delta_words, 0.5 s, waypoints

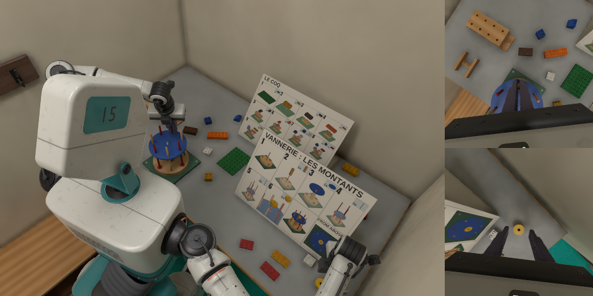R 317 985 269, 0 100 0, -14 0 -99, 56. L -199 881 825, 1 96 26, 100 0 -4, 6. Base. Camera 1812, 0 77 64, 100 0 0

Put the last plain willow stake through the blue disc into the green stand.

R right 0 L right 0 tipaway 0 open 18 B500500500
